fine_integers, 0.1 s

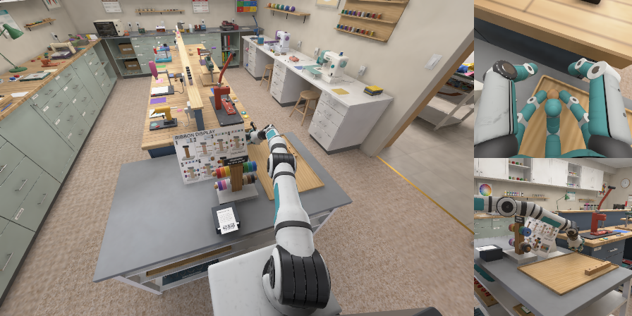R 919 -191 54, 64 29 -71, -29 -77 -57, 46, tips 0 -53 147, 50 -17 147, 11 17 150, 13 -17 94, -19 -5 150. Base. Camera 22 163 844, 67 -20 -71, -28 -96 0
91860,-19113,5449,-24429,6589,-8096,4648,0,-5294,14689,5032,-1658,14663,1070,1650,14959,1251,-1700,9358,-1931,-512,14990,0,0,0

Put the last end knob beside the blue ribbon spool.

91829,-19097,5707,-24444,6586,-8062,4489,0,-5335,14712,5061,-1662,14657,802,1429,14837,1257,-1703,9332,-1655,-359,14818,-3,-3,0
